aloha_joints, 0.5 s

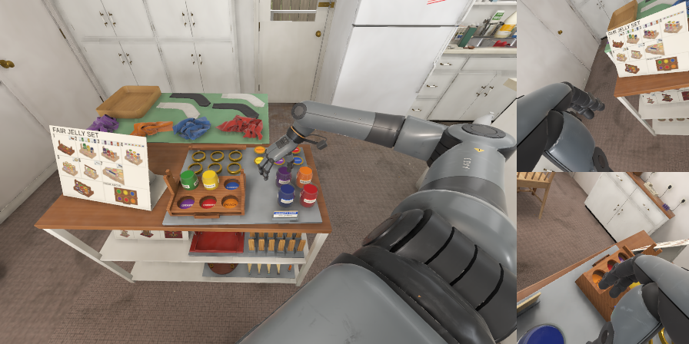R joints 11 87 -19 103 119 -63 -66, 480 -380 185, 1 -1 -100, 28 96 0, 77, tips 17 0 124, 28 93 125, 6 93 125, -13 40 66. L joints -3 65 43 133 77 -103 25, 416 421 445, 0 0 -100, -100 0 0, 96, tips 17 13 122, 29 -106 123, 6 -107 125, -18 -107 121. Torso joints 737. Base. Head -35 46. Camera 116 -46 692, 57 -40 -72, -57 -82 0
[-0.046, 1.140, 0.754, 2.325, 1.347, -1.801, 0.431, 1.00, 0.017, 0.013, 0.122, 0.029, -0.106, 0.123, 0.006, -0.107, 0.125, -0.018, -0.107, 0.121, 0.195, 1.515, -0.337, 1.805, 2.069, -1.106, -1.160, 0.80, 0.017, 0.000, 0.124, 0.028, 0.093, 0.125, 0.006, 0.093, 0.125, -0.013, 0.040, 0.066, 0.737, 0.000, 0.000, 0.000, -0.606, 0.804]

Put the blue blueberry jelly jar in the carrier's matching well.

[-0.047, 1.138, 0.756, 2.326, 1.347, -1.802, 0.430, 1.00, 0.017, 0.013, 0.122, 0.029, -0.106, 0.123, 0.006, -0.107, 0.125, -0.018, -0.107, 0.121, 0.183, 1.445, -0.350, 1.679, 2.090, -1.331, -1.517, 0.80, 0.017, 0.000, 0.124, 0.028, 0.094, 0.125, 0.006, 0.093, 0.125, -0.013, 0.040, 0.067, 0.737, 0.000, 0.000, 0.000, -0.605, 0.803]
